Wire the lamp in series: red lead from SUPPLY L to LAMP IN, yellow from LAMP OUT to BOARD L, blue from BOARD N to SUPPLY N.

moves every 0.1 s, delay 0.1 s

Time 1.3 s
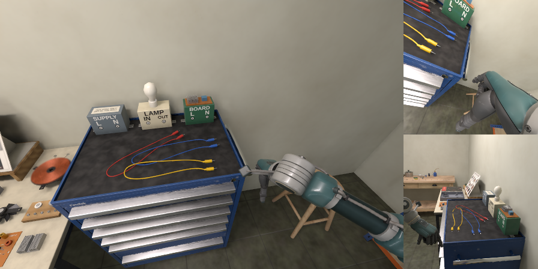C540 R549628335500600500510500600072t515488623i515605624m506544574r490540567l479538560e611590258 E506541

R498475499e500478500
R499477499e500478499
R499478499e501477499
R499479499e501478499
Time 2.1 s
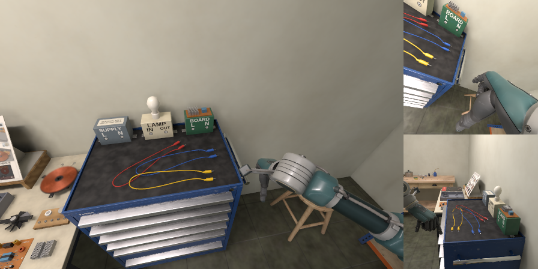C540 R549627335500600500510500600072t515488623i515606624m506543574r490540566l479539560e611590259 E506541

hold
hold
hold
hold
B503504506
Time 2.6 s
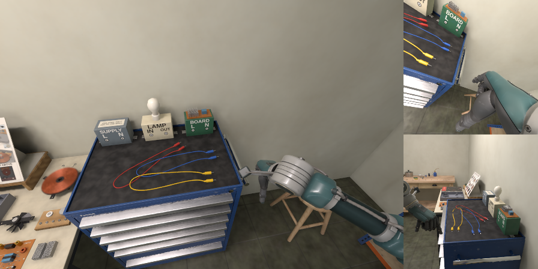C540 R549629335500600500510500600072t515488623i515606624m506543574r490540566l479539560e611590258 E506541

B510513518
B519526535
B527538550
B533547562
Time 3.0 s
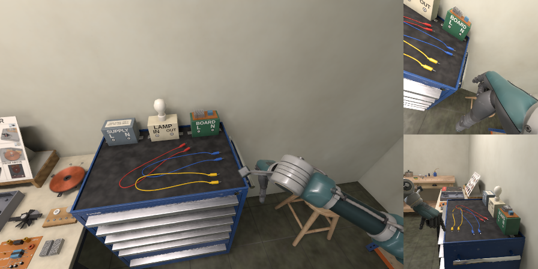C540 R548628336499600501510499600072t515488623i515606624m506543574r490540566l479539560e609590261 E505541

B536552569
B537555572
B536554570
B534550565
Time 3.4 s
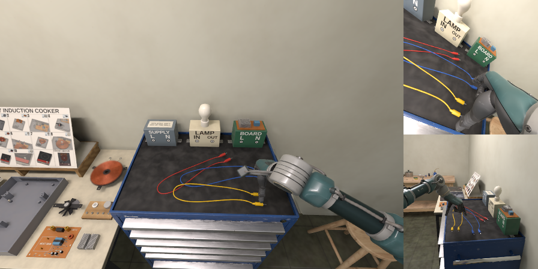C540 R548629335500600500509500600072t515488623i515606624m506543574r490540566l479539560e610590258 E506541

B529543557
B523534546
B516523531
B508510515
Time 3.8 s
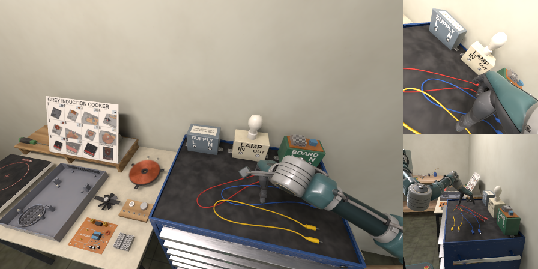C540 R549628334500600500510500600072t515488623i515606624m506543574r490540566l479539560e612589256 E506541

hold
hold
hold
hold
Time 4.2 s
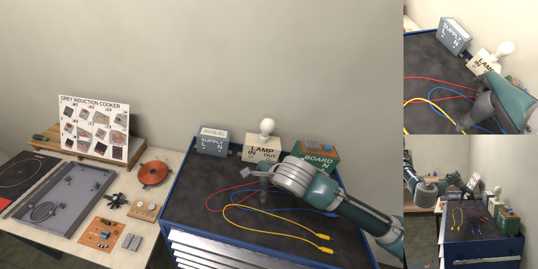C540 R549628335500600501510500600072t515488623i515606624m506543574r490540566l479539560e612589257 E506541

hold
hold
hold
hold
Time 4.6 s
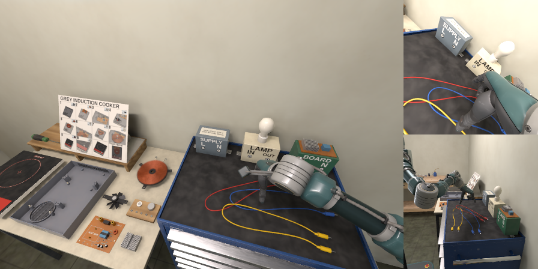C540 R549629335500600500510500600072t515488623i515606624m506543574r490540566l479539560e611590258 E506541

E499500
E486505
E458515
E425528
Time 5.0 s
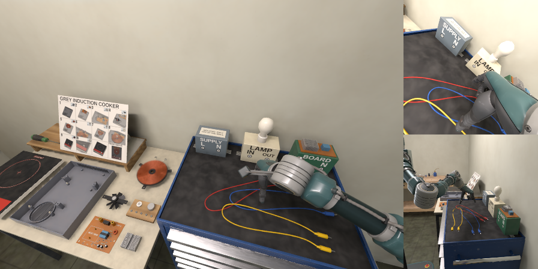C540 R548628336500600500509500600072t515488623i515606624m506543574r490540566l479539560e611590259 E505541

E401536
E398538
E416531
hold
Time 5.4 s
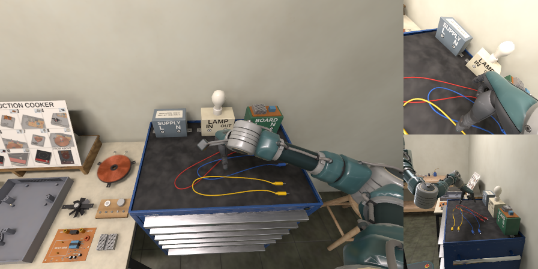C547 R510626347500600500475500597072t515488623i515606624m506543574r490540566l479539560e595587296 E486548

hold
hold
hold
hold
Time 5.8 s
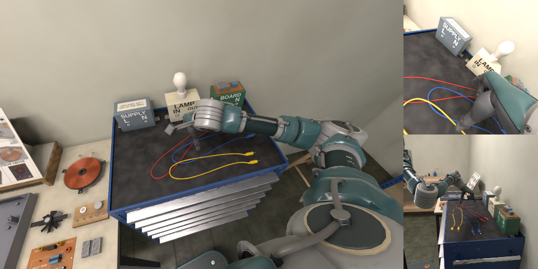C551 R489625348500600500459500591072t515488623i515606624m506543574r490540566l479539560e581586313 E476552

hold
hold
R486491509508495505500t500504501i500496501
R471481520517489510500t500510501i500491501
R457469527527482514500t500511501i500488501
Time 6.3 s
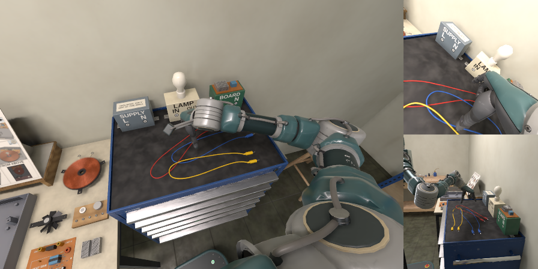C551 R485622351495600507455492589068t515490624i515603625m506543574r490540566l479539560e581586313 E475552

R451460528533477516500t500511500i500487496
R450455522537473515500t500510495i500487489
R453454513539471512500t500512488i501487483
R456458501540470507500t501512483i501489487
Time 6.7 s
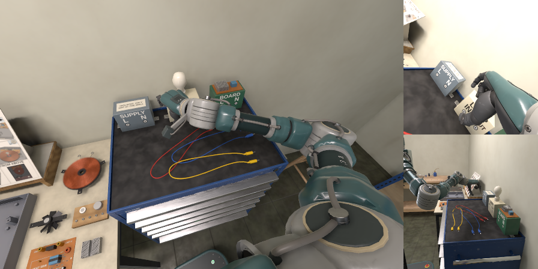C551 R465606363468584543436447556043t515506622i516583617m506543574r490540566l479539560e578589314 E475552

R460464492540469503500t501510487i501490494
R464474483539468500500t501511493i501490499
R468483477538468497500t500510498i500495500
R473496472536468493500t500504499i500495499
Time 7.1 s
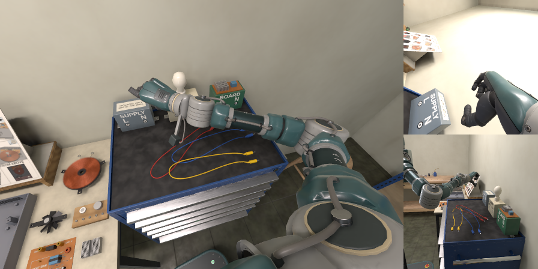C551 R449592361442553562427432491022t517520607i517570608m506543574r490540566l479539560e575589315 E475552

R478507470535467489500i500497500
R486520470534467486500t500499500
R493530471533467483500t500503500e490464517
R501541475531467479500e487465516
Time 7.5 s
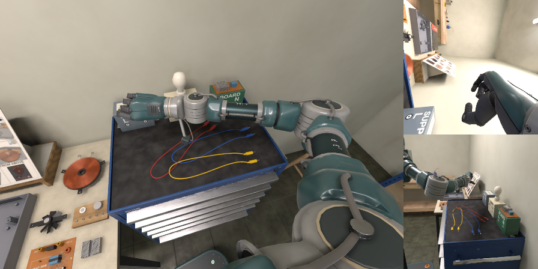C551 R440595349423535553437462433017t517523606i517567608m506543574r490540566l479539560e572578322 E475552

R509548480529467476500t500501500i500499499
R519554489526468473500t501502499i501496498m500500499r500500499l500500499
R528555496524468470500t501501500i500499500m501500500
R538544505523470467500t500502500i500498500
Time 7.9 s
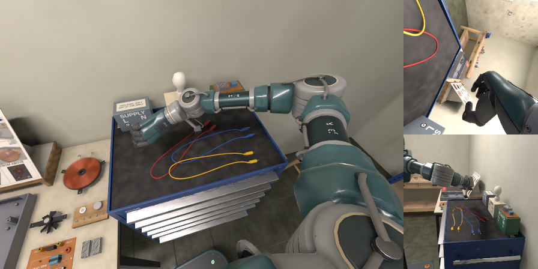C551 R445615341417545532470512405013t517526606i518565607m506543573r490540566l479539560e566565328 E475552

R547530513521471465500i500501501m500500501
R555514523519473463500t500501500i500501500r500500501
R561505530517475460500e475460505
R565504536515479459500e472465504
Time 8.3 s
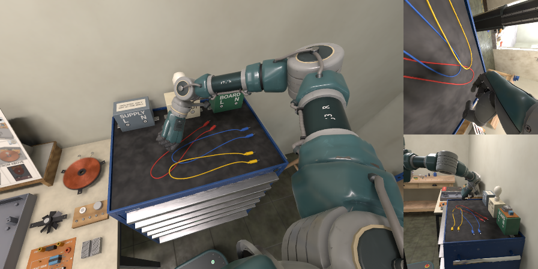C551 R465628348436574519522541412012t517528606i518566608m506543574r490540566l479539559e558551331 E475552

R565510539513482459500e471481504
R564520540511485460500e474506505
R560526539510488461500e472520506
R549524532508492467500e475525505
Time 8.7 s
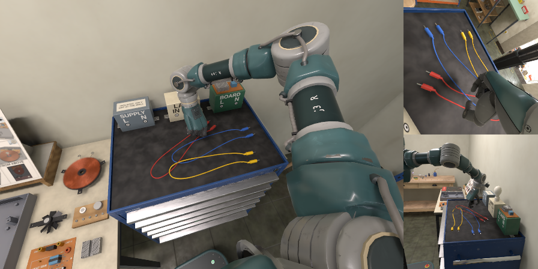C551 R493634364478595523563531429012t517528606i518566608m506543574r490540566l479539559e548543333 E475552

R534517524507495475500e479521503
R518510511504497486500
R506504502502499494500
hold
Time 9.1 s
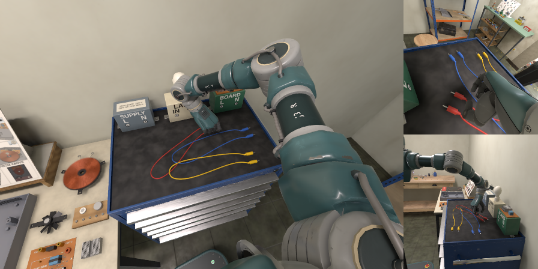C551 R507641373505596529575516436012t517528606i518566608m506543574r490540566l479539559e541551334 E475552

hold
hold
hold
R499500497
hold
